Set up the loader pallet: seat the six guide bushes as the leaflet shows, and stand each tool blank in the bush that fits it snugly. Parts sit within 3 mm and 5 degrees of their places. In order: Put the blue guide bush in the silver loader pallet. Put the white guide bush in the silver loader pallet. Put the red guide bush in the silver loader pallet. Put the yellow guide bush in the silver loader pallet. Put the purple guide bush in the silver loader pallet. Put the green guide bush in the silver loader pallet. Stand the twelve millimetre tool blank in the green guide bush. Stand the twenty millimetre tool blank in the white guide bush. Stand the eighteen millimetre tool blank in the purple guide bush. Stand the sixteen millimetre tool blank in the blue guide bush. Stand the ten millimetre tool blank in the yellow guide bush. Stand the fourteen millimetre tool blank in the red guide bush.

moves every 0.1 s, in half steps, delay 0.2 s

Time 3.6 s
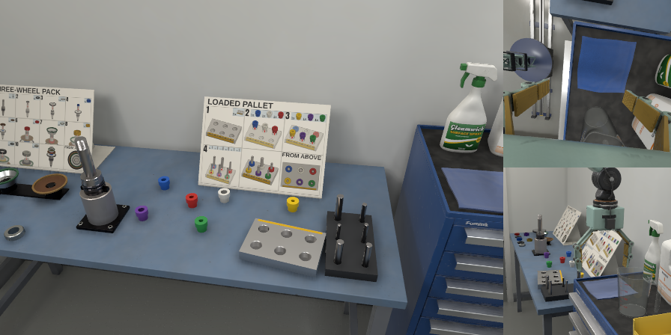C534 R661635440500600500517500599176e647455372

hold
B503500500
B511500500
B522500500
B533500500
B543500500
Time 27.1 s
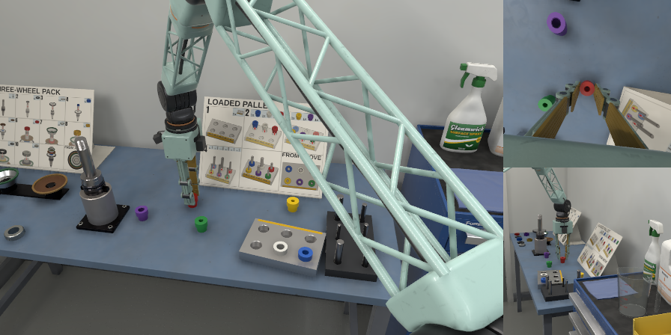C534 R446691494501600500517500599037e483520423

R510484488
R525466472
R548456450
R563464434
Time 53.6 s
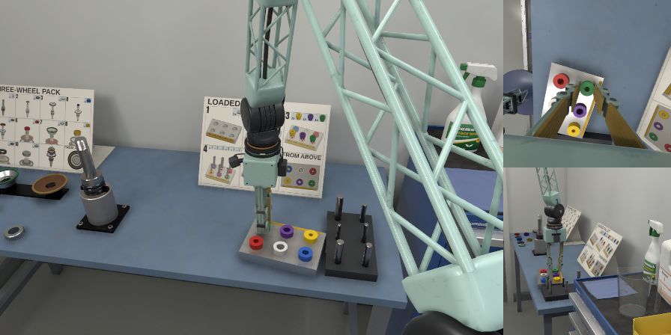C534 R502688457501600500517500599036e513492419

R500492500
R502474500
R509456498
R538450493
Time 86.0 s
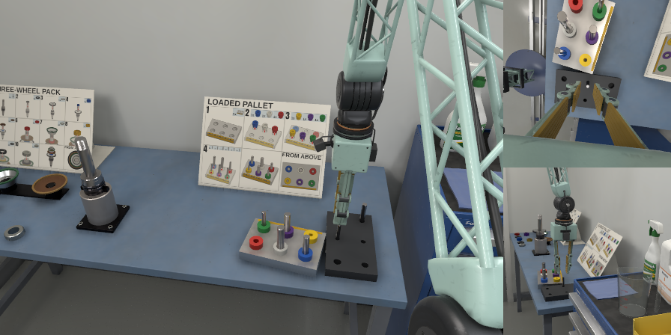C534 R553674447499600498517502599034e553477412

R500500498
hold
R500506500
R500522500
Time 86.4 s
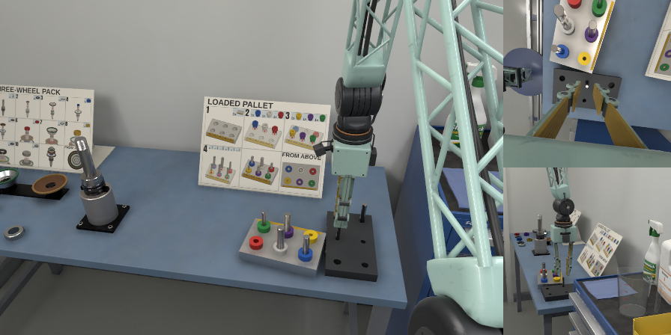C534 R553675447500600500517500599034e553477412

R500542500
R500548502
R498536500500500500466
R500518500
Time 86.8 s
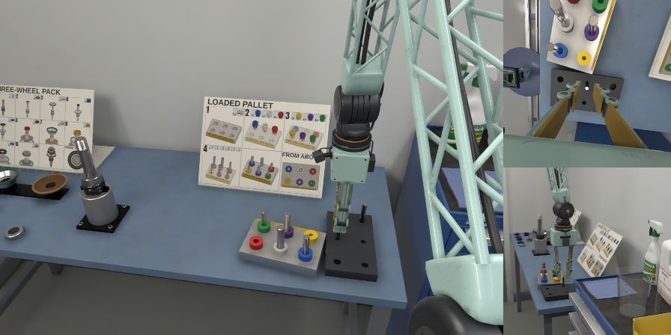C534 R553683447500600499517501599034e553483417

R500508500
hold
hold
hold
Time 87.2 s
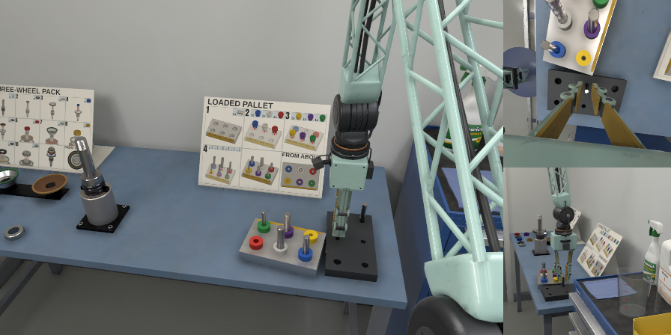C534 R553684447500600499517500599010e553485419

hold
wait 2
R500476500
R500448500
R498426498
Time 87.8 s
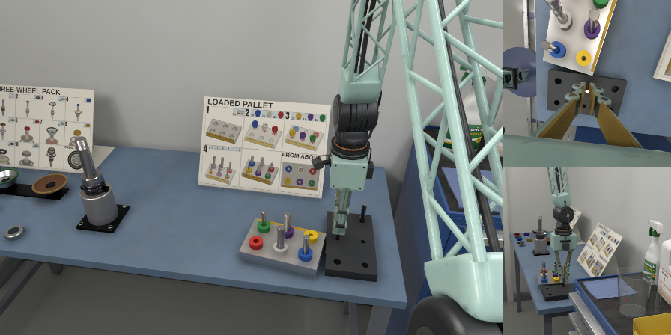C534 R553684447500600499517500599008e553484418

R492424499
R466442498
R438464497
R421496498
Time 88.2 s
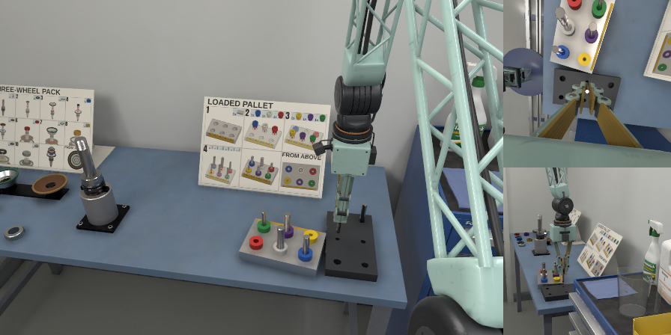C534 R552669447500600500517500599008e551472407

R423516496
R443528498
R468530498
R488520500
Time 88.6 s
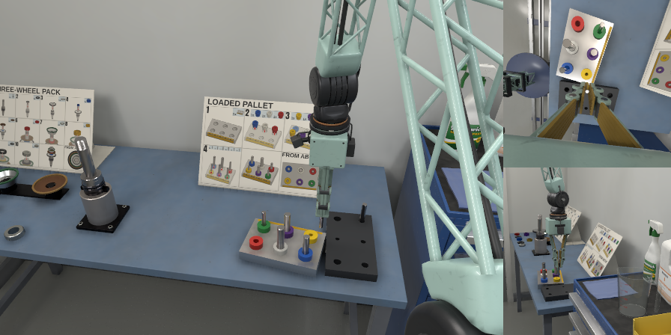C534 R537669446502600499517500599008e539474408

hold
hold
hold
hold
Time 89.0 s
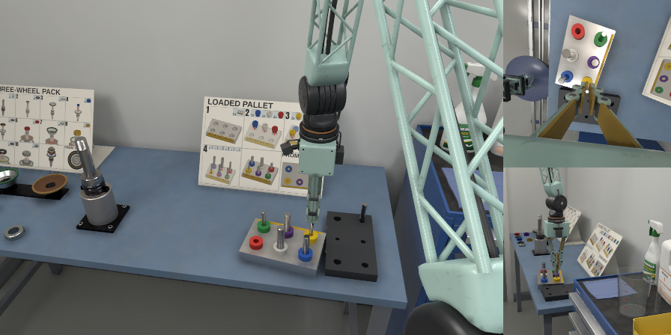C534 R534672446500600499517500599008e538475410

R500504498
R500508498
R500512500
R500512500
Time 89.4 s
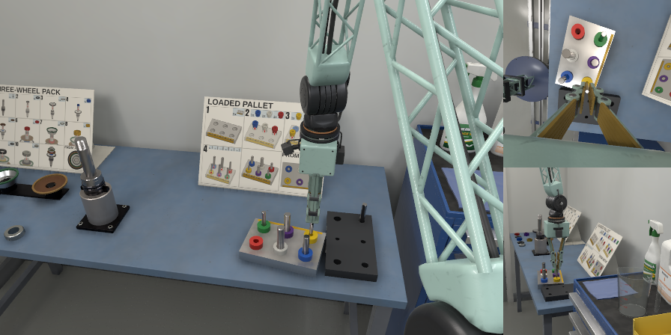C534 R534673446500600500517500599008e538476410

R500510500
R500510500
R500510500
R500512500
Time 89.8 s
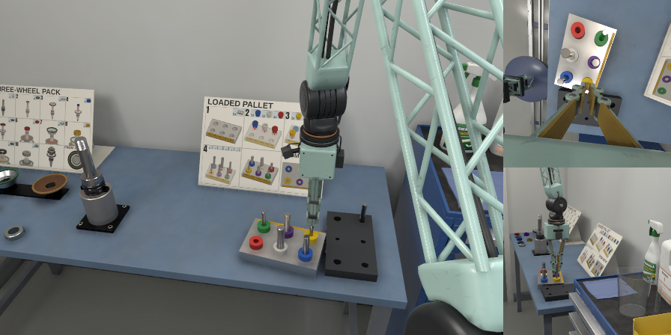C534 R534675446500600499517501599008e538478412

R500512500
R500512500
R500512500
R500512500
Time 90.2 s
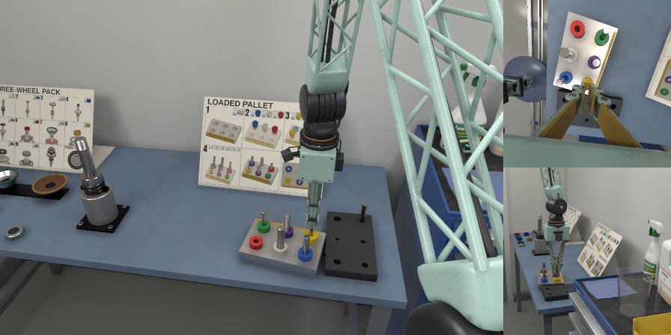C534 R534678446500600499517500599008e538480414

R500512500
R500510500
R500510500
R500512500
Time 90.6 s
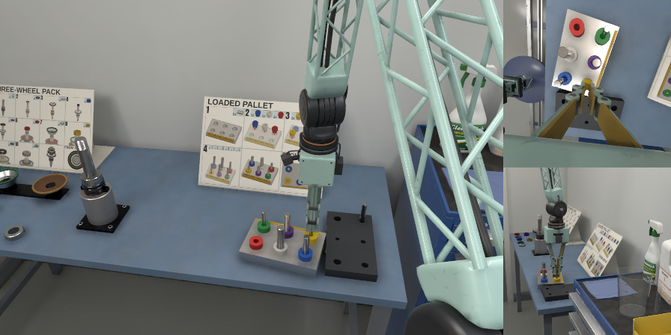C534 R534680446500600499517501599008e537482416

R500512500
R500510500
hold
hold
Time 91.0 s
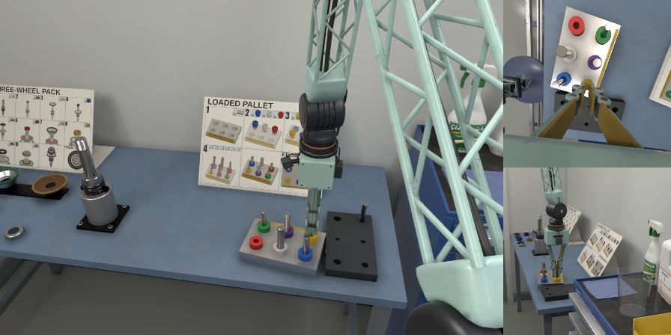C534 R534683446500600499517501599008e537484417

R500502500500500500525
R500500500
R500498500
R500492500
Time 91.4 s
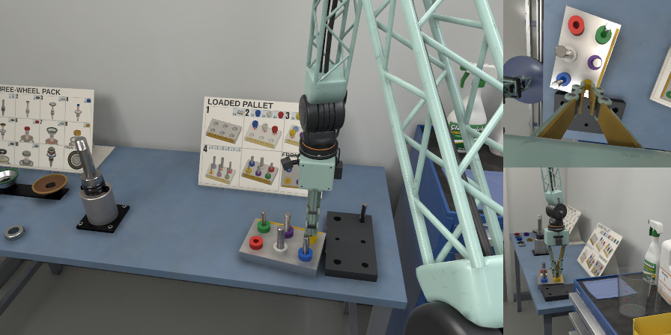C534 R534683446500600499517500599030e537484417

R500472500
R500448500
R502428500
R509426504
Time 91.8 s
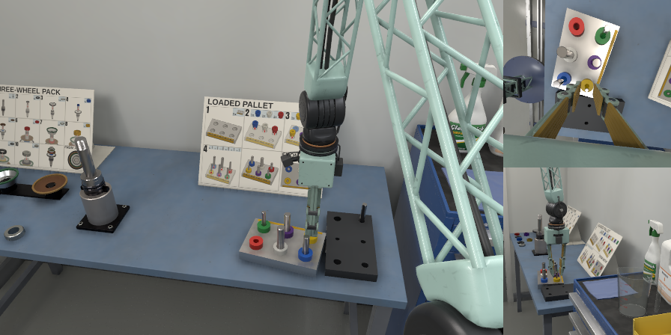C534 R534677446500600500517500599033e538479413

R536442517
R564462530
R586486542
R597496546
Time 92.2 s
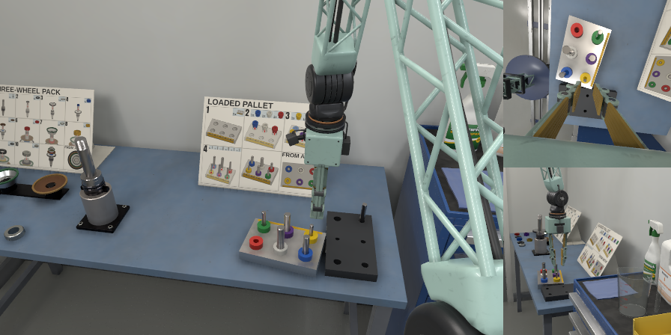C534 R541665449500600500517500599033e544470405

R601506547
R601514547
R592520543
R579524537
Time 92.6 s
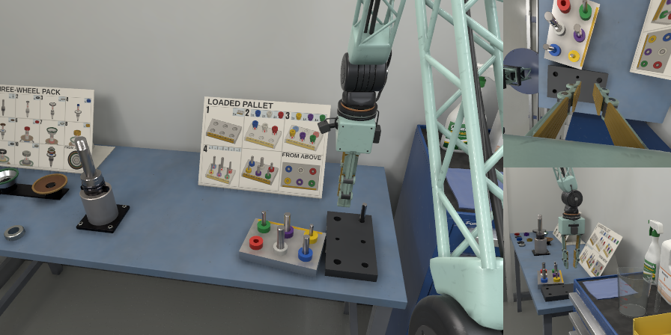C534 R561665459499600499517501599033e559474409

R557528525
R534528516
R513518506
hold
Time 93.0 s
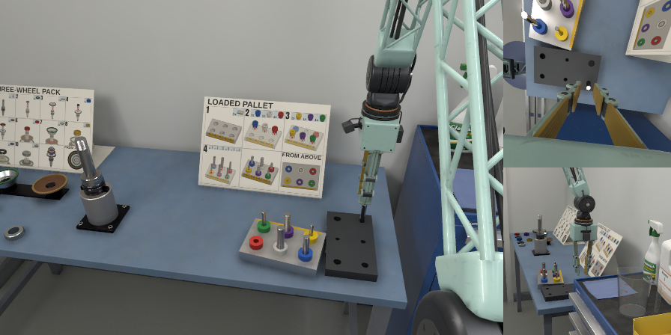C534 R574671465499600499517502599033e568480414

R500500500503500496500
hold
hold
R500526500
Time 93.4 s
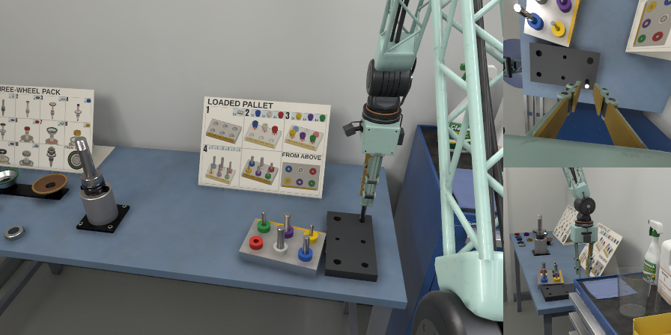C534 R574671465500600500517500599033e567480414

R500548500
R500552500
R498536498500500500474
R498518500
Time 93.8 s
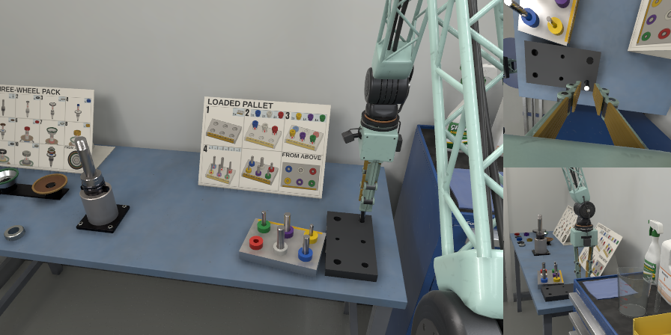C534 R574679465500600499517501599033e568486419

R500512500
hold
hold
hold
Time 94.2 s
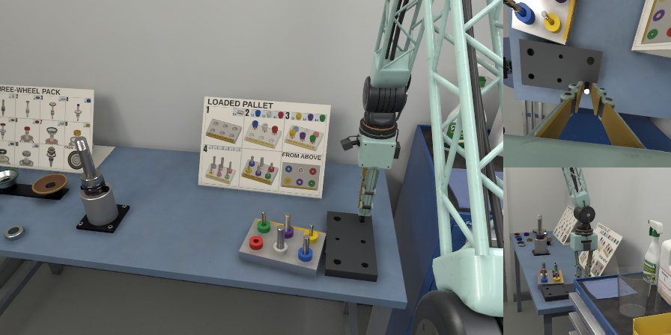C534 R574682465501600499517500599013e568488421

hold
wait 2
R500472500
R498440500
R487410496
